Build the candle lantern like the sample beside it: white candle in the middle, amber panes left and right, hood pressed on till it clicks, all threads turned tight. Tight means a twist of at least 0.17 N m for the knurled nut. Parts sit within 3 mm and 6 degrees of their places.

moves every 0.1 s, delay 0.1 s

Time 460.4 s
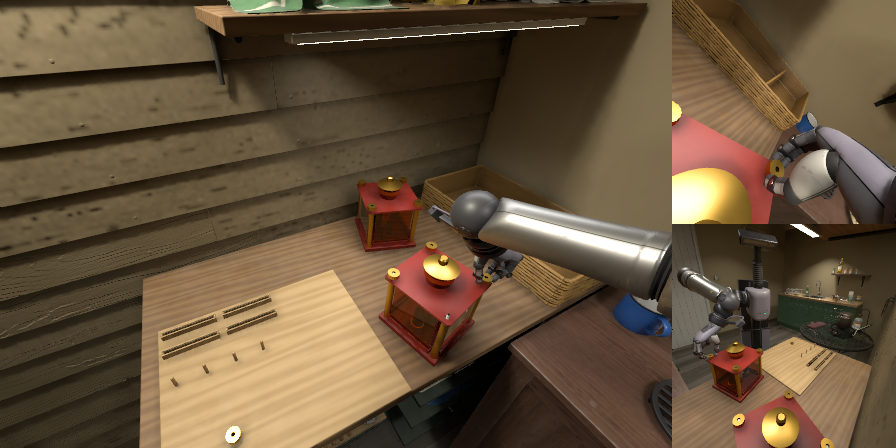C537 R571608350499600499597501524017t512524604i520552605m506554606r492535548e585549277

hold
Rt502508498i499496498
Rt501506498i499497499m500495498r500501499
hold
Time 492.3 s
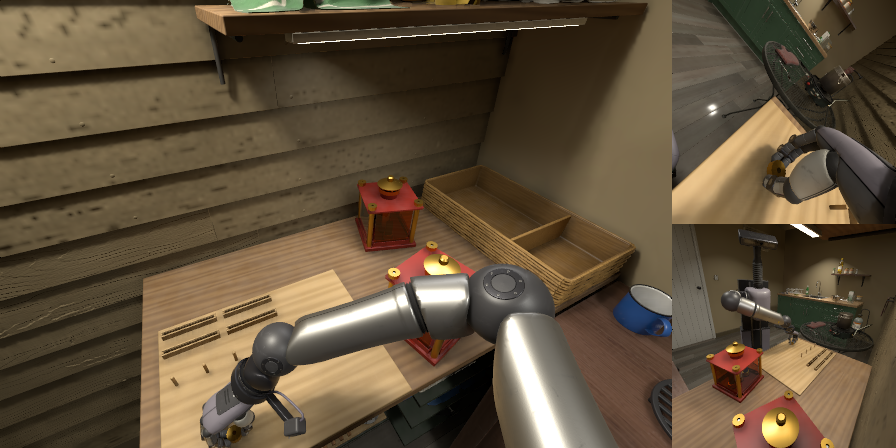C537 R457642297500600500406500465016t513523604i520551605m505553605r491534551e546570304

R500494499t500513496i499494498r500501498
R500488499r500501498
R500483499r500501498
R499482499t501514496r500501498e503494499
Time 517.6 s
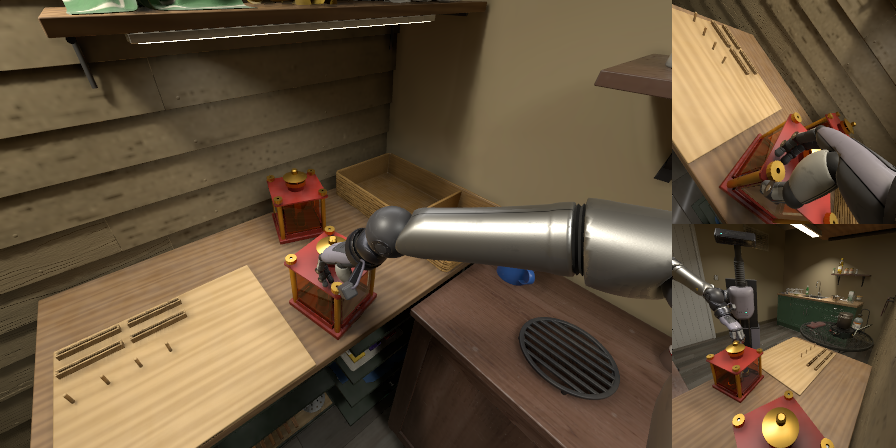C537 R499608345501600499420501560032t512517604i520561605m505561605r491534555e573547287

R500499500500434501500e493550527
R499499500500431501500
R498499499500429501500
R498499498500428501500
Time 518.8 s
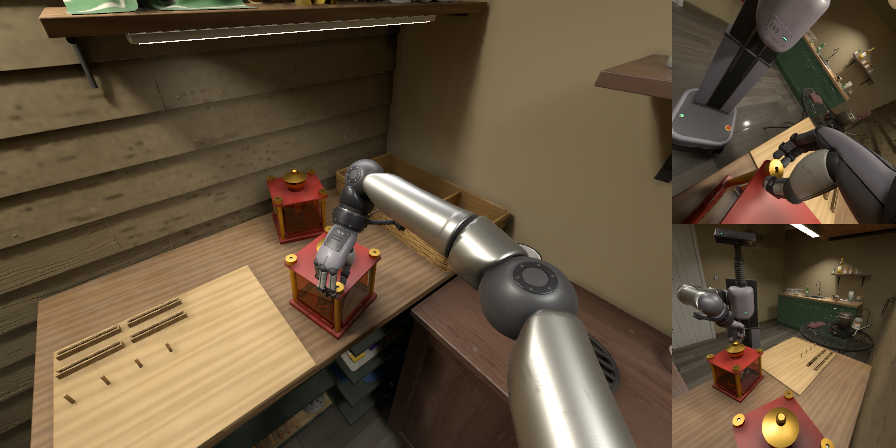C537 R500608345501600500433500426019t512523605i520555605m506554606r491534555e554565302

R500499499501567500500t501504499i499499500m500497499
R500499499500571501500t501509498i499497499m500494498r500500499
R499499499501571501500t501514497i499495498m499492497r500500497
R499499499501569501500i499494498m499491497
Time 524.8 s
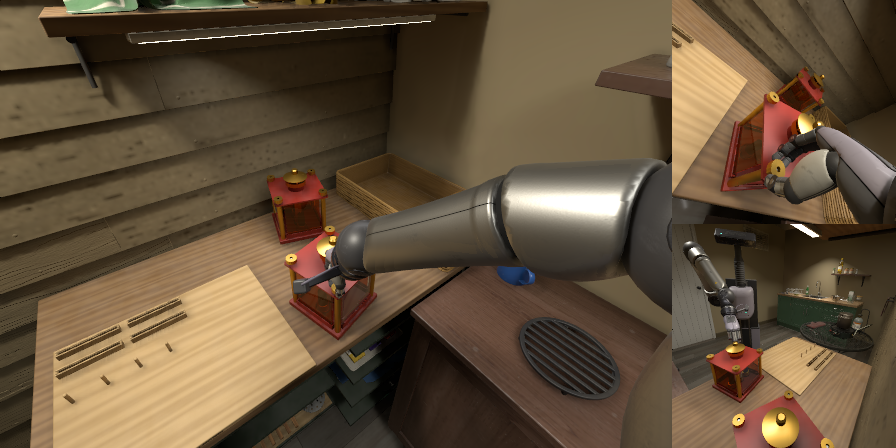C537 R500608345500600499488501599016t512525604i520552605m505554605r491534549e540520275

R500499499501570500500t501508498m500494498r500501498e450513507
R499499498501556500500t500504499i500498500m500497499r500500499e473516514
R499499498500533500500t499500500i500501500m500501500r500500501
R500499499500499500500t500499500i500502500m500502500
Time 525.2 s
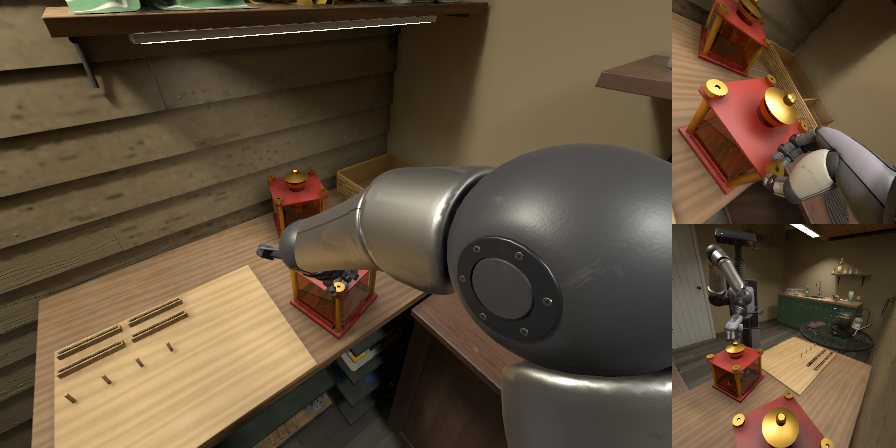C537 R500608345500600500562500578017t513524604i520553605m506554606r491535547e522522275

R500499499500467500500t500498500i500503500m500503500e525491496
R500499499500444500500t500497500i500504500m500504500
R500499498500433500500t500495500i500506500m500506500r500499502e557491498
R500500498500432500500t500495500r500499504
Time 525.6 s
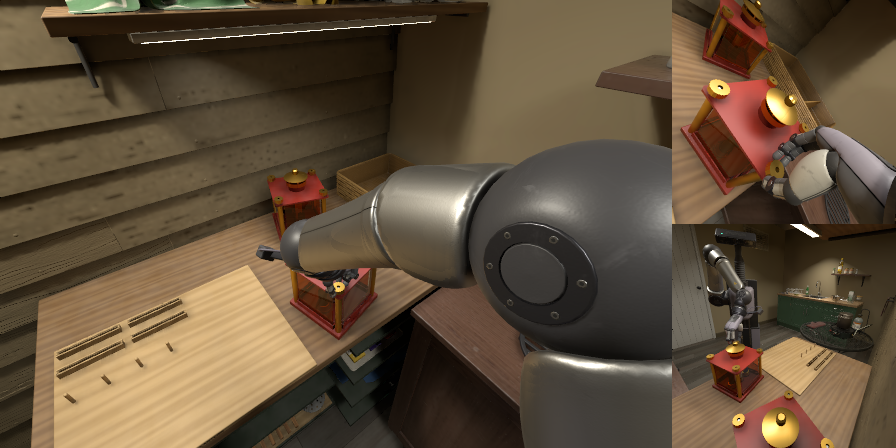C537 R500608346500600499536500593024t513521604i520556605m506558606r491535549e532520275

R498500498500434501500t500497500r500499505
R498500499500438501500t500499500i500502500r500500504e587535522
R499500499500441501500r500500503
R501499501500444500500
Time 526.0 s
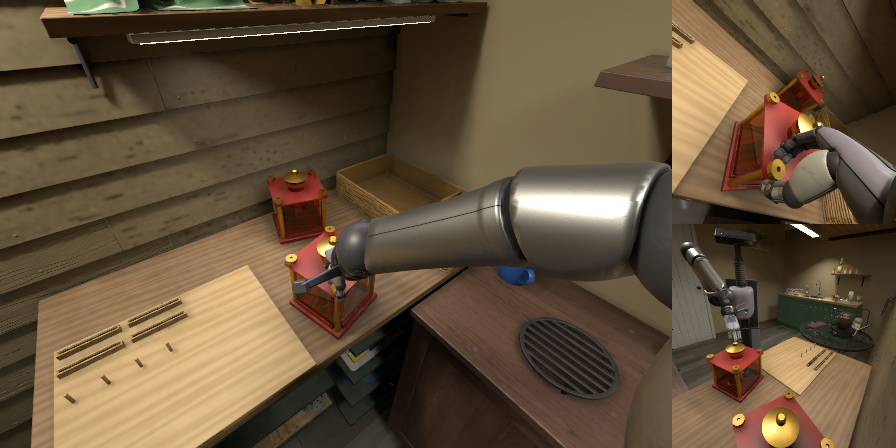C537 R499608345500600499462501592032t513517604i520561605m506562606r491534554e559529280

R502499501501444500500
R501499500501443500500
R501499500501440501500
R501499500500435501500m500499499
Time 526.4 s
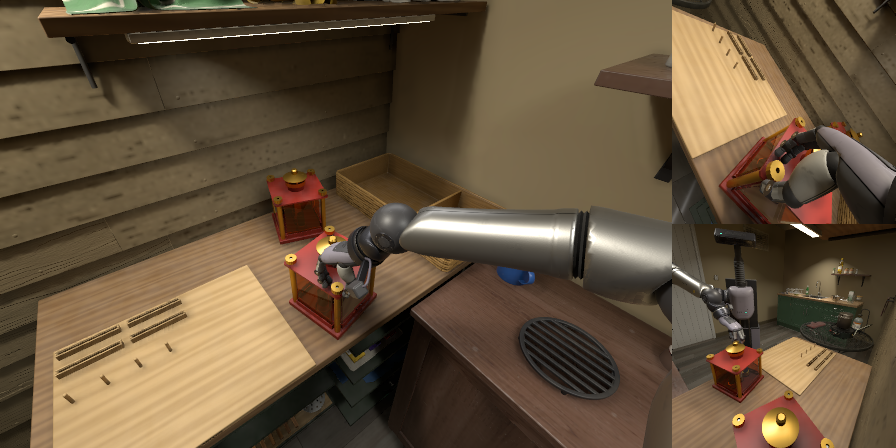C537 R499608345501600499414501551032t513517604i520561605m506562606r491534555e574550288

R500499500500431501500e480543529
R498499499500429501500
R498499499500428501500
R498499498500428501500
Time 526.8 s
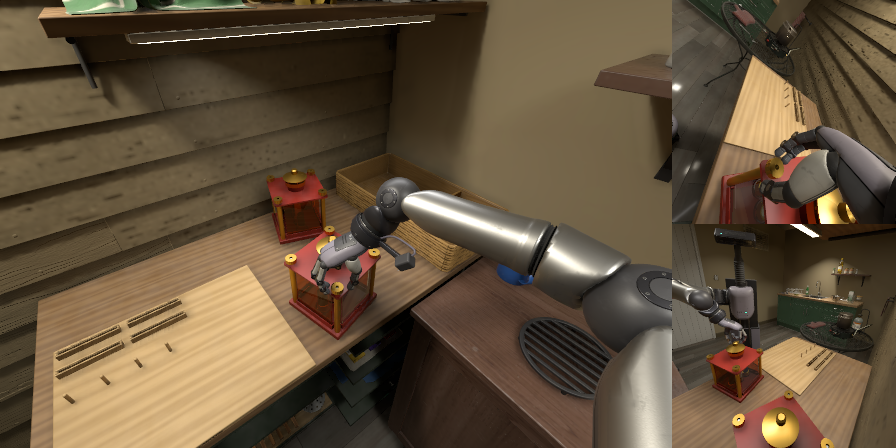C537 R500608345501600500401501485031t513517604i520561605m506561605r491534555e569561295

R499499498500437501500t500505500i500495500m500496500
R499499498500459500500
Ri500495500m500496500e480505505
R500499499500495499500t500504500i500495500m500496500
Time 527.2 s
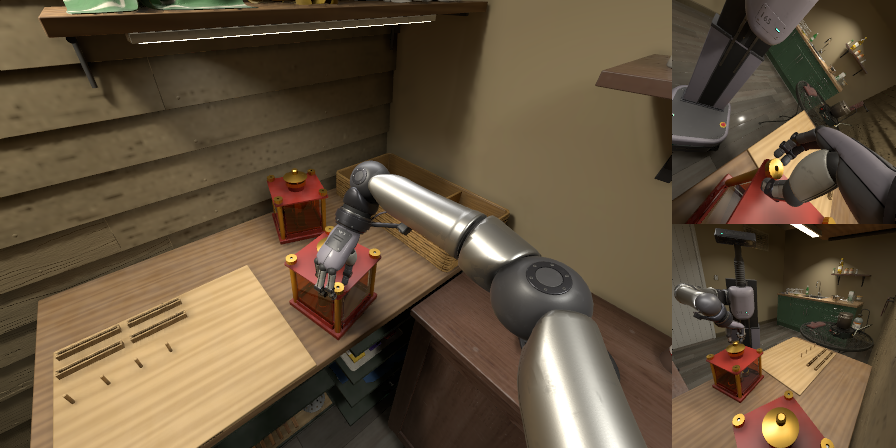C537 R500608345500600500438500422024t513521604i520557605m506557605r491534555e550565303

Rt500504500i500495500m500496500
Rt500499500i500495500m500496500
Rt500501500i499499500m499500500
R500499499501501500500t500506498i499498499m499498499r500500499
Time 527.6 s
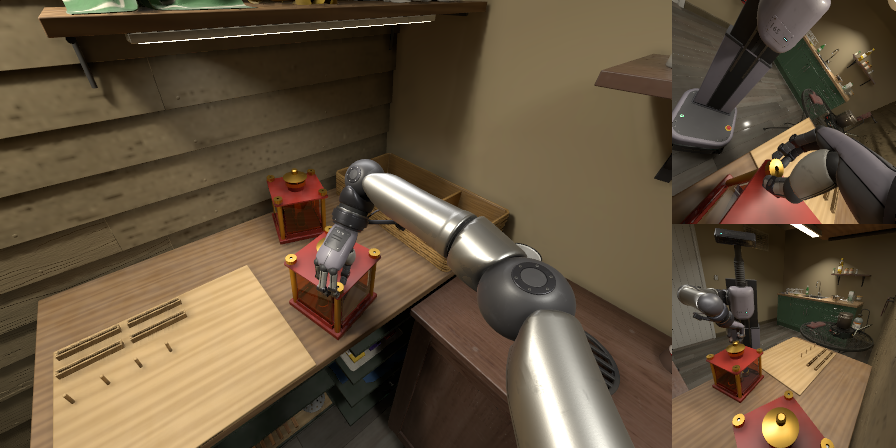C537 R499608345500600500439500420019t513522605i521553606m506554605r491534555e549566303

Rt501512497i499496498m500497498r500500497
Rt501514496i499494498m500495498
R499499499t501512497
R499499499500502500500m500494498r500500498
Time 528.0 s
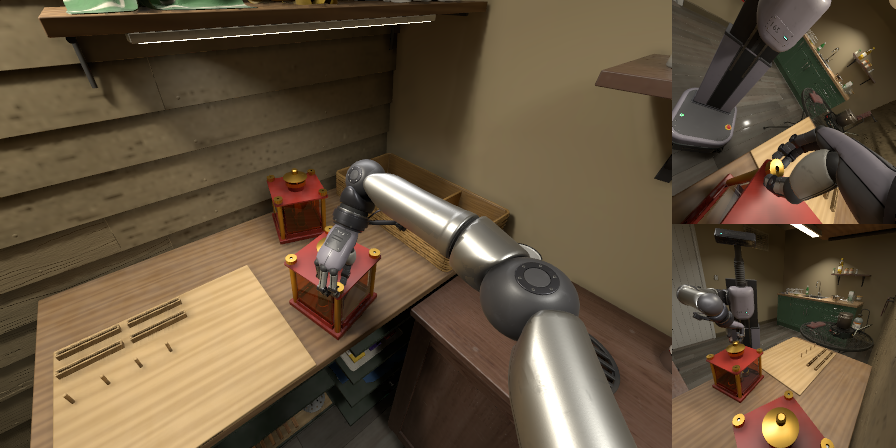C537 R500608345500600500439500421017t513525604i520553605m505554605r491534553e550566303

R499499499500518499500r500500498
R499499499500540499500i499494498r500500498
R499499499500559499500r500500498
R499499499500568500500e559486474
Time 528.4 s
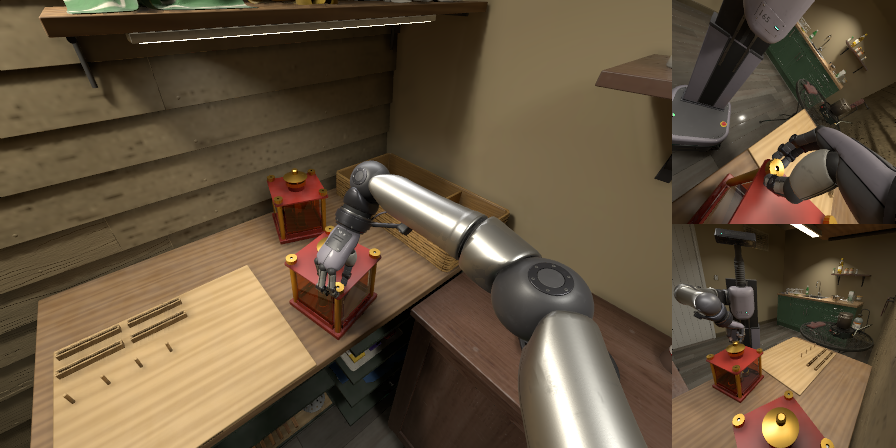C537 R500608345501600501421501439017t513524604i520553605m506554605r491534550e560564300

R499499499501571501500r500501498
R499499500501571501500
R498499500501568501500
R498499500501564501500r500501499
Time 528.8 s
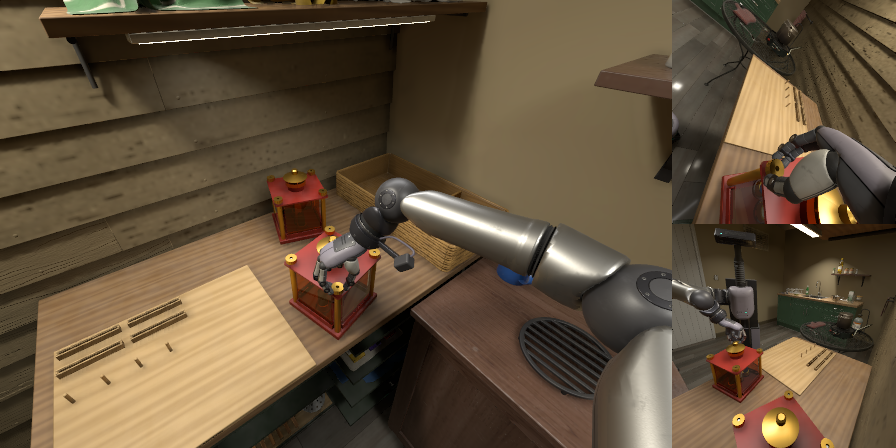C537 R500608345502600500400502506016t513524604i520553605m506554605r491535548e572558293

R498500499501560501500
R498500499500558501500
R498500499500557501500
R499500500500559501500
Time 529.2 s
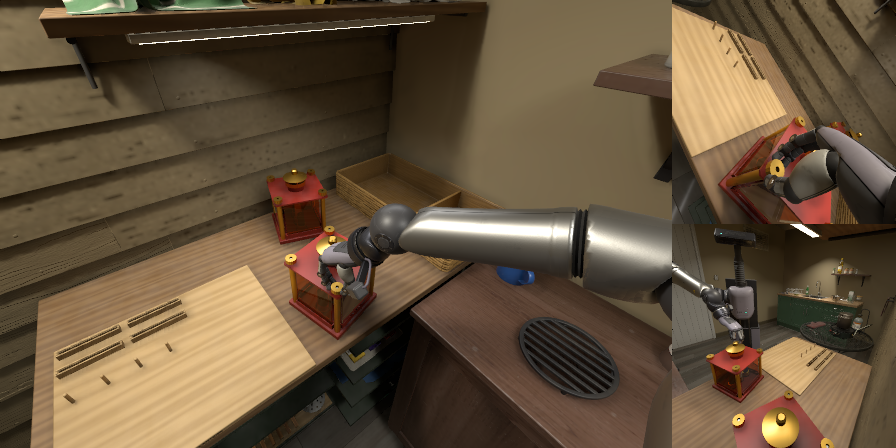C537 R499609345501600500429501570016t512524604i520552605m506554605r491536548e568539284

R500499500500562500500e402449468
R501499500501566500500
R501499500501569499500e418490483
R501500500501571499500
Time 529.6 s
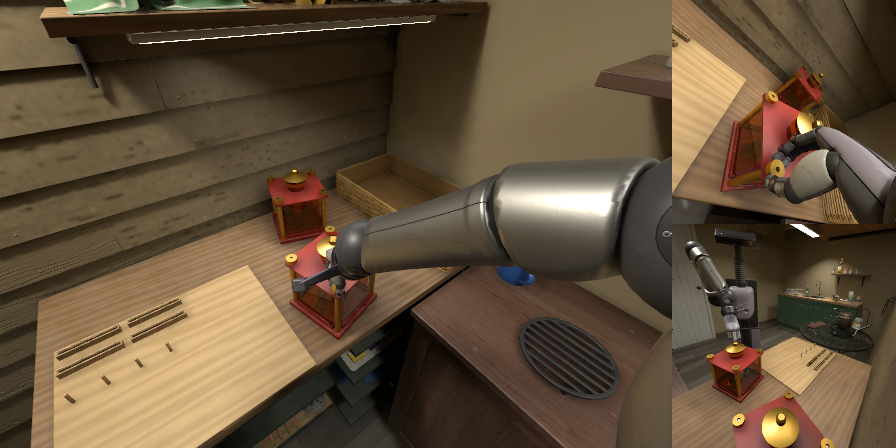C537 R500608345500600499490501599016t512524604i520552605m506554605r491536548e539520274

R500500500501570499500t502511497i499495499m499495498r500501499e455516510
R499500499501554500500t501505499i500498500m500498500e476517515
Rt499500500i500501500m500501500r500499500
R500500499500495500500t500498500i500502500m500502500r500499501
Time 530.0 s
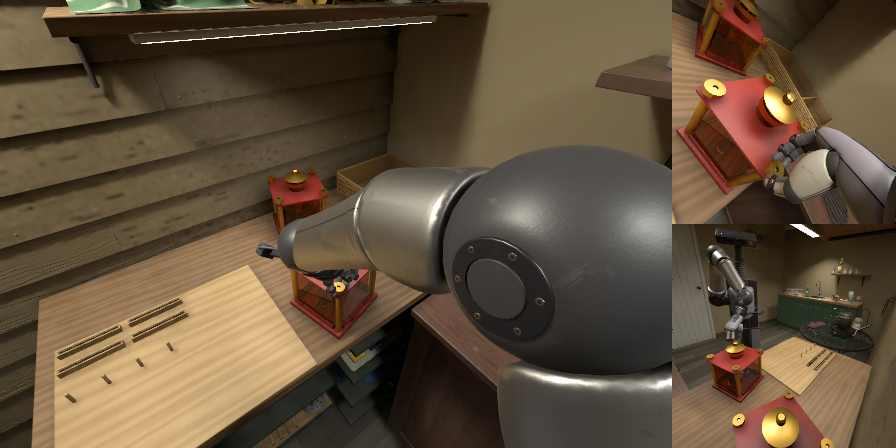C537 R500608345500600500567500574017t512524604i520553605m505554605r491536547e521523276

R500500499500464500500t500497500i500503500m500503500e527490496
R500499499499442500500t500497500i500504500m500504500
R500499498499433500500t500496500i500506500m500505500r500499503
R500500498500432500500r500499504e567501506
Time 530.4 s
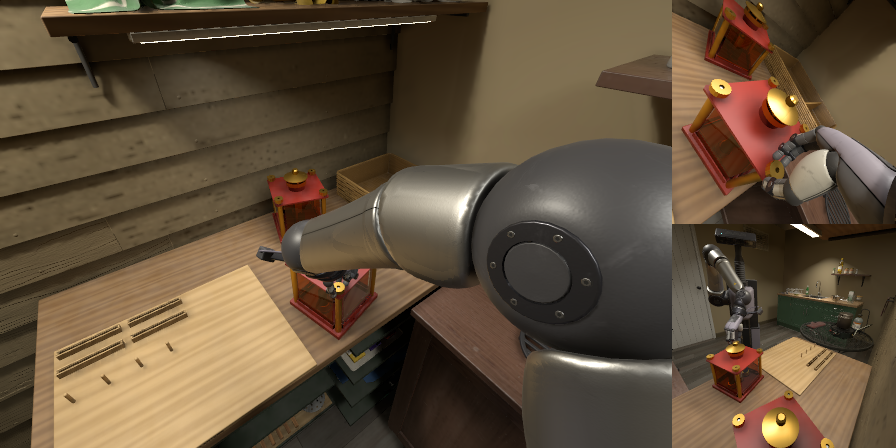C537 R500608346500600500543500590023t512520605i520556605m505557605r491535548e528521275

R498500498500434501500r500499505
R498500499500438501500i500502500r500499505e588537523
R499500500500441501500
R501499501501444501500
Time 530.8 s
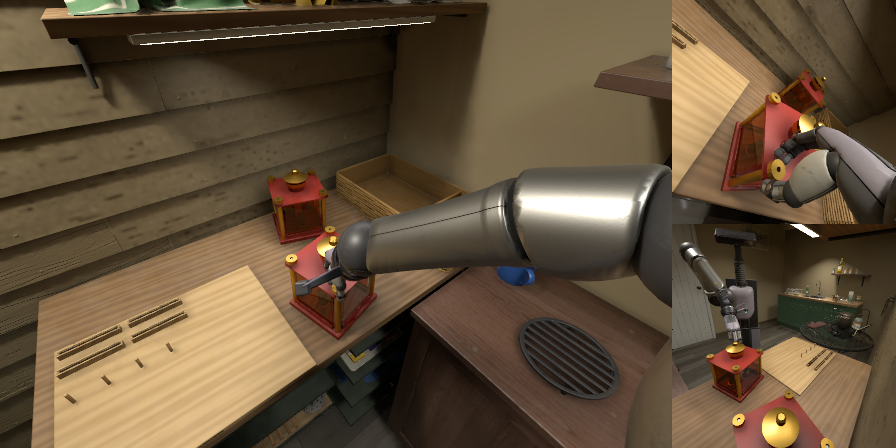C537 R499609345500600499460501592030t512518604i520561605m505561605r491534554e559529281

R502498501501444500500
R502498500501443500500
R501499500500439500500
R500500500500435501500e498554526
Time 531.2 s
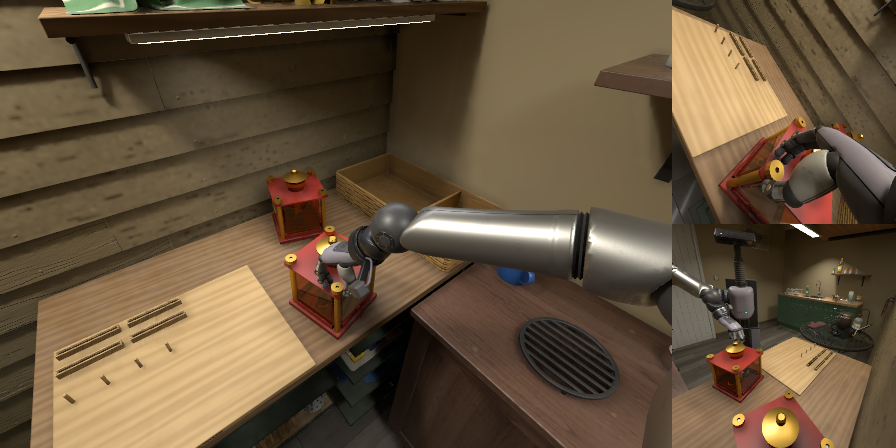C537 R499608345501600499413501549031t512518604i520561605m505561605r491534555e574551288

R499499499500431501500
R499499499500429501500
R499499499500428501500
R498499498500428501500
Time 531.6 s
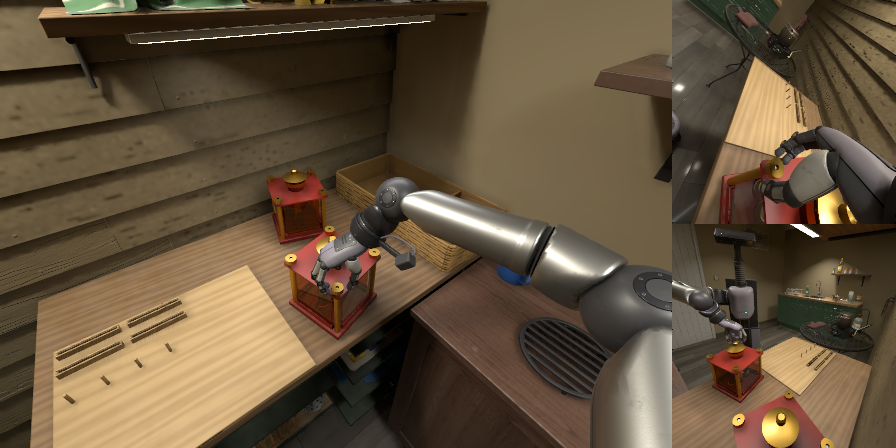C537 R500608345501600500401501483031t512518604i520561605m505561605r491534555e568561295

R498499498500439501500t500505500i500495500m500496500
R498499498500462501500
Rt500505500m500496500
R501499499500496499500t500505500i500495500m500496500
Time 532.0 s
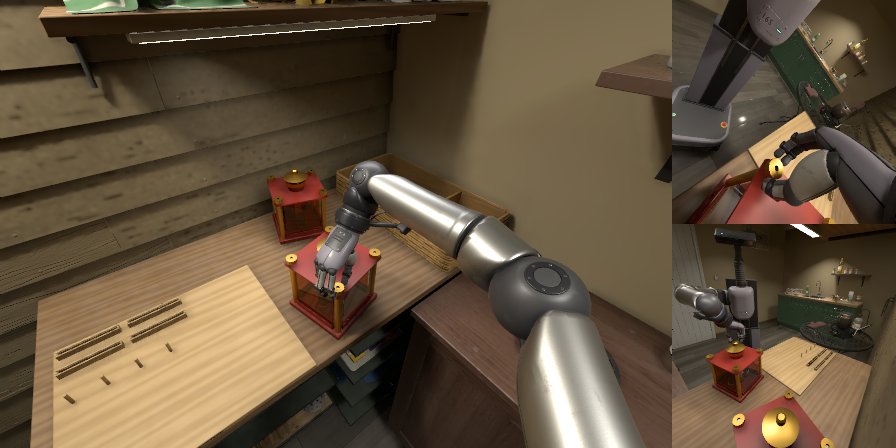C537 R500609345499600500436500423025t512521605i520558605m505558605r491534555e551565302

R501499499500510499500t500499500m500496500e510500498
R500499499500532499500t500499500i500495500m500496500
R499499499501553499500t501502500i499500500m500499500e554493483
R500499499501566499500t501508498i499498499m500498499
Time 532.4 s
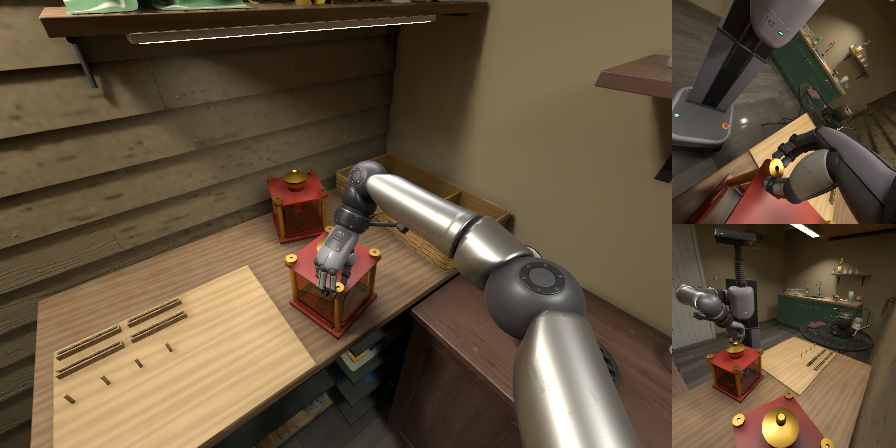C537 R500609345501600500425501434020t512521605i521553606m505554605r491534555e558564301

R500499499501570500500t501512497i499496498m500496498r500500498
R499499499500571501500t501513496i499493498m500494497
R499498499501570501500r500500497e531466470
R498498499501566502500t502511497i499493498
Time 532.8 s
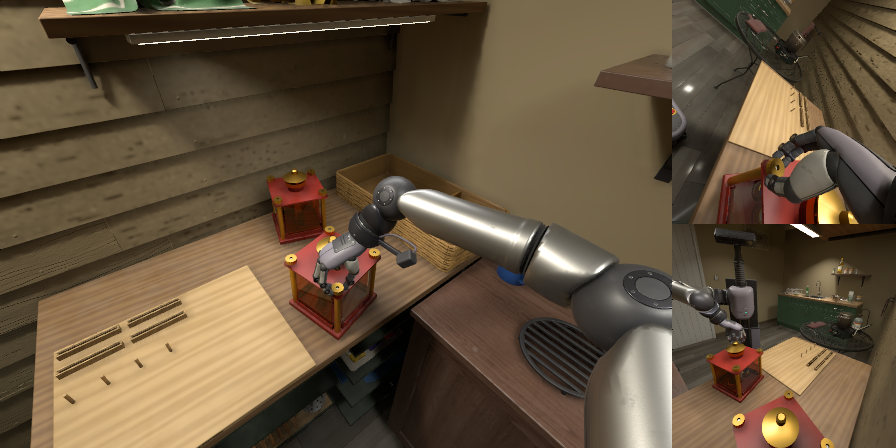C537 R500609345502600500400502497017t512525604i520554605m506554605r491534554e571559294

R497498499501562501500r500500498e491441474
R497499498500559501500r500500498
R497499499500557501500t503512497m499495499r500500498
R498499499500558501500
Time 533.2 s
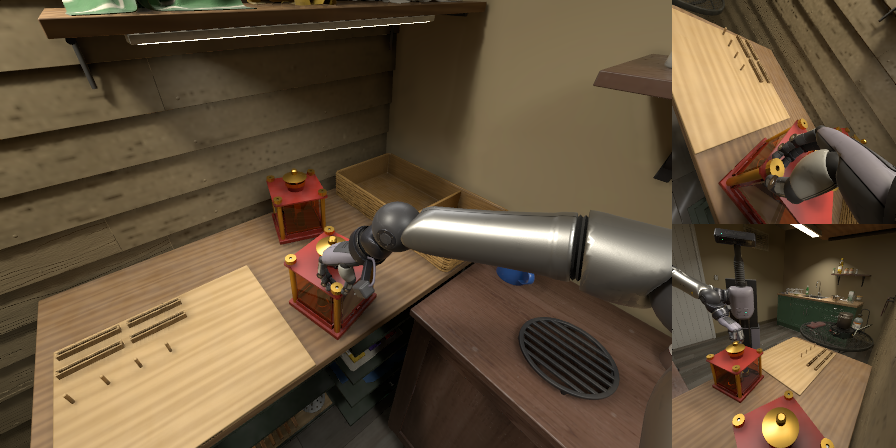C537 R499609345501600499424501565016t511525604i520553605m506553604r491534551e570542285

R499499499501561500500r500501498
R500499500501564500500
R500498500501568499500
R500499500501570499500t505512497m500495498r500501499e427499489
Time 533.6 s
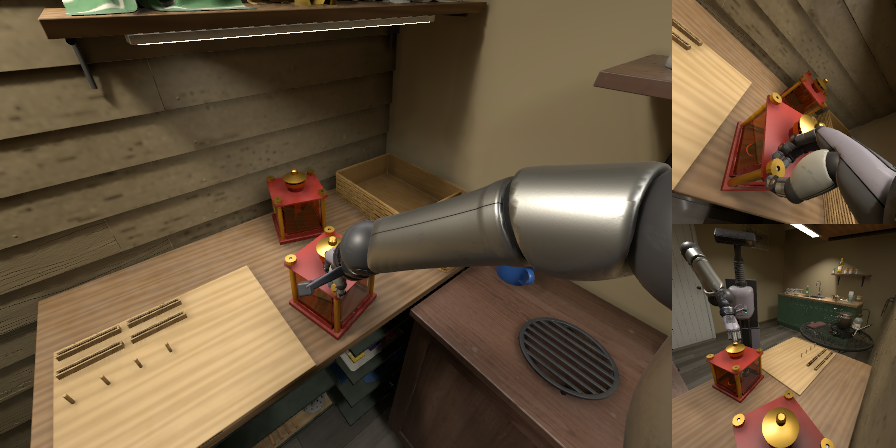C537 R499609345500600499483501598016t510525604i520553605m505554605r491534549e542521275

R499499500501571499500e443512502
R499499499501562499500t504511497m500497498r500501499e463517511
R498499499500541499500t503513496m500497498r500501499
hold
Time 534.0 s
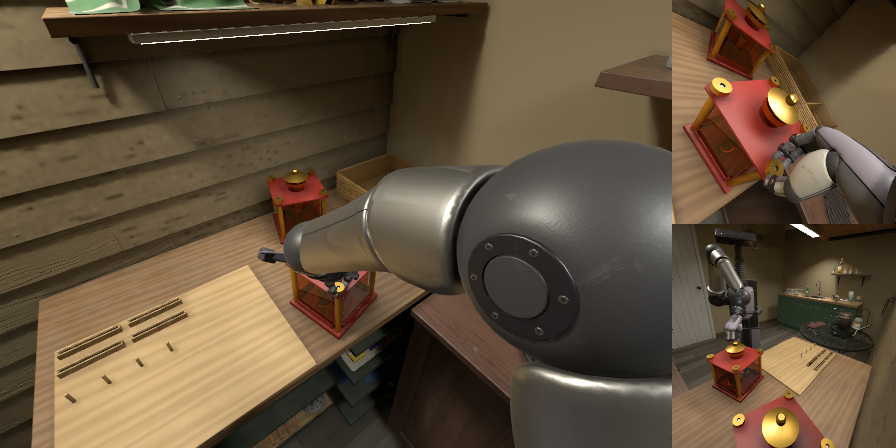C537 R500609346499600500558500582016t512524604i520553605m505553605r491535548e522522274

R499499499500507500500m500497499
hold
Rt503508498i499495499m500498500
R499499500
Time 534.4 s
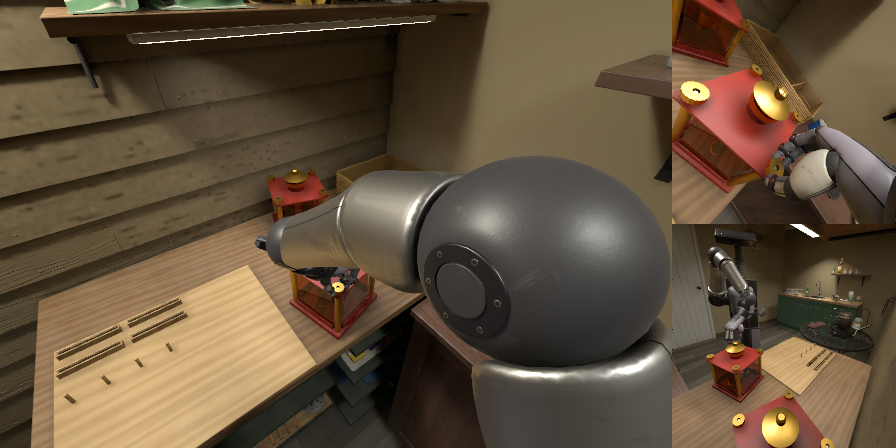C537 R500609345500600500572500570016t512525604i520554605m505553605r491536547e519524276

Rt503507498i499496499
R499499500500499500500t501503499i499498499m500499499
R499499500500497500500t499500500i500501500m500500499
R500499500500480500500t500499500i500502500m500502500
R500499500500459500500t500497500i500503500m500503500e530488494
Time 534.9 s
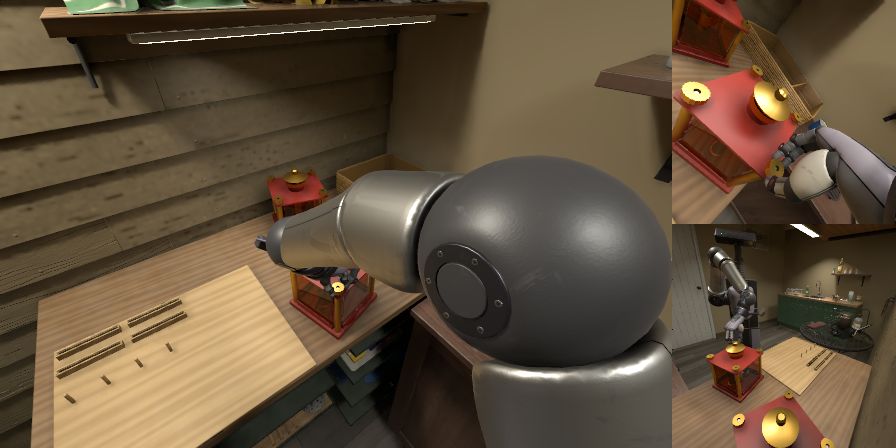C537 R500609345500600500567500574019t511523604i520555605m505554605r491536547e520523275

R500499499500441500500t501496500i500504500m500504500
R500500498499433500500t501495500i500505500m500505500r500499503
R499500498499432500500r500499504e569502508
R499500498499435501500r500499504
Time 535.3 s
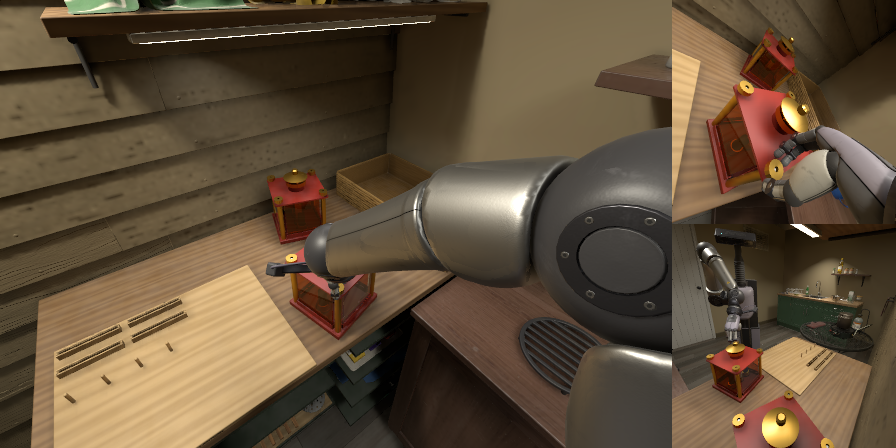C537 R500608345500600499512501599028t512519604i520560605m505559605r491535548e531520274

R498500499500438501500t500499500m500501500r500499505e592539525
R500500500501442501500
R501499501501444500500r500499503
R502499501501444500500
